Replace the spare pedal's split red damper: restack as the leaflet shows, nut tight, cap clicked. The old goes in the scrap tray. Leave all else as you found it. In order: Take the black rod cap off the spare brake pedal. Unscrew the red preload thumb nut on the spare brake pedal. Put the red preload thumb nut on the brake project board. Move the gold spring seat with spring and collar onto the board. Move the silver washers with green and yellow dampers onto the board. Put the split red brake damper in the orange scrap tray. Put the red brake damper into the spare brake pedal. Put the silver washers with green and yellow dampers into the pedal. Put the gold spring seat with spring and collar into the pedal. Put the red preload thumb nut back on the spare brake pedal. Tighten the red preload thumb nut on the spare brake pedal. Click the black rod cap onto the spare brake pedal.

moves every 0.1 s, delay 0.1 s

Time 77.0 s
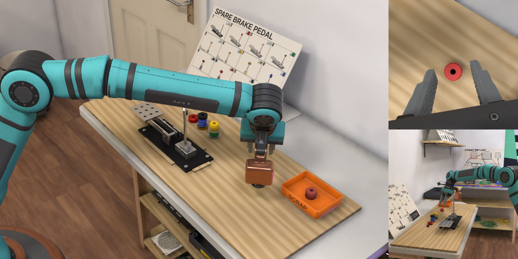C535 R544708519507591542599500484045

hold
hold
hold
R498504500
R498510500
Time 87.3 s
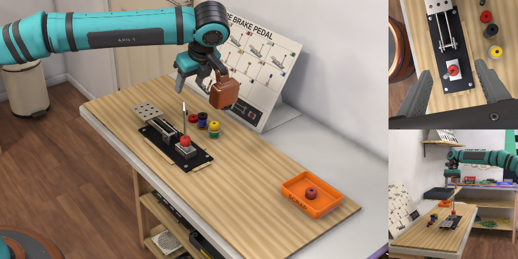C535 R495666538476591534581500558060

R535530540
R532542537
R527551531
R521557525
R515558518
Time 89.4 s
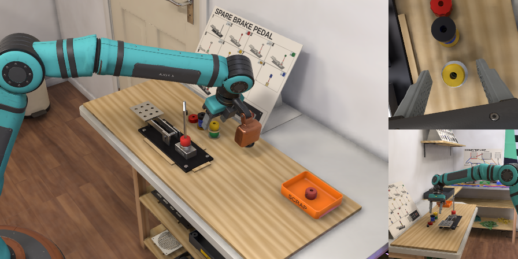C535 R512712557475591534581500558060

R499521500
R499514500
R499508500
hold
hold
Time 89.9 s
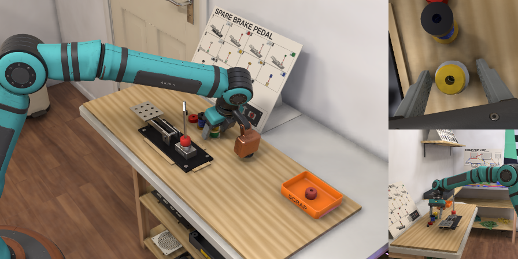C535 R512720557475591534581500558060

hold
R499499499500500500460
R499499499500500500460
R499498500500500500460
R499498500500500500465
hold
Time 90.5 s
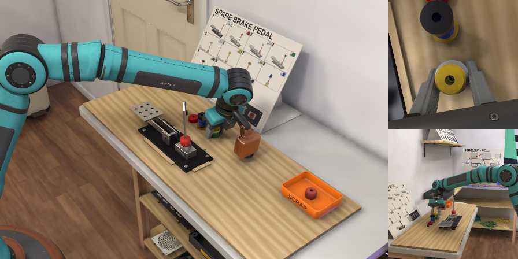C535 R512720557475591534581500558035

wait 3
R498494500
R498489500
R498479499
R499469499
R498457498
R497448497
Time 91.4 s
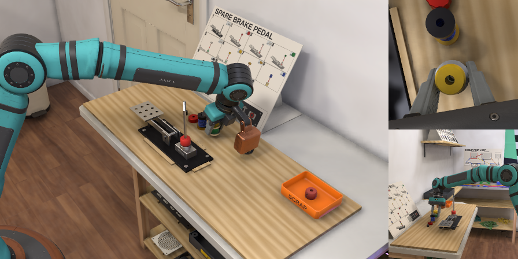C535 R512715557475591534581500558035

R495442496
R493440494
R490440491
R487441488
R484442484
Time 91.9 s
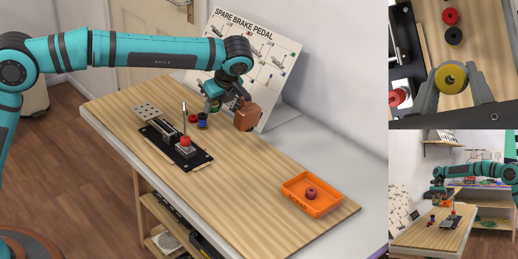C535 R511694555475591534581500558035

R481445480
R477448476
R473452472
R470461469
R468470466
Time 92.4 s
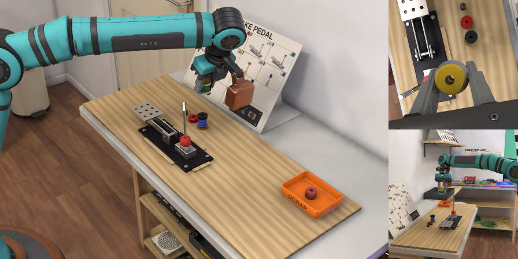C535 R503673547476591534581500558035

R469484467
R472497471
R479509478
R486516486
R492517493
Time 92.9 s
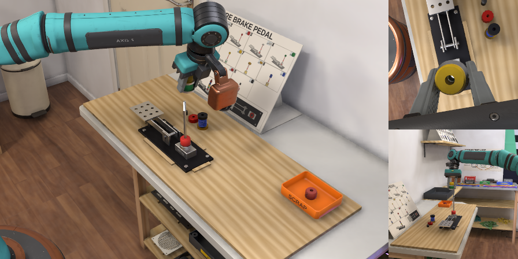C535 R492667535475591534581500558035

R496513496
R497507498
hold
hold
R499499500
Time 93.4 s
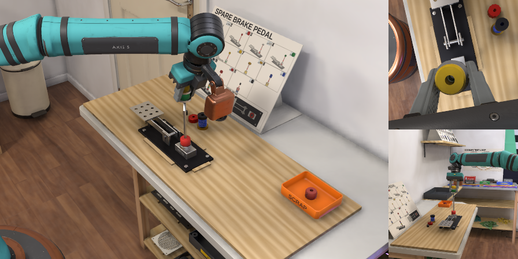C535 R491672534475591534581500558035

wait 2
R499500500
R498501500
R498503499
R498504499
R499505499
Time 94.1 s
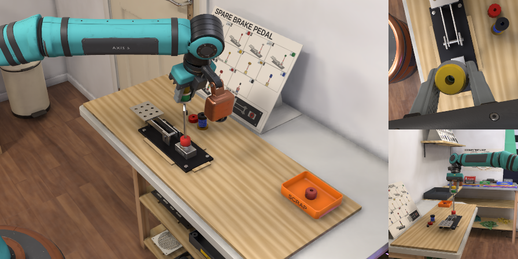C535 R491673534475591534581500558035

R499506500
R499506500
R499506500
R499506499
R499506499
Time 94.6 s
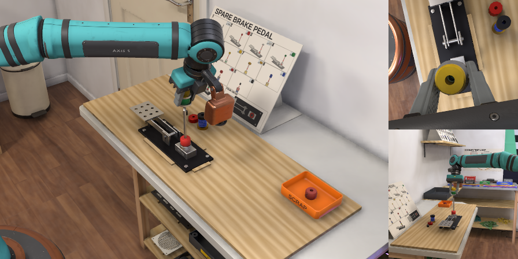C535 R491676534475591534581500558035

R498506499
R498505500
R498505500
R499505500
R499506500
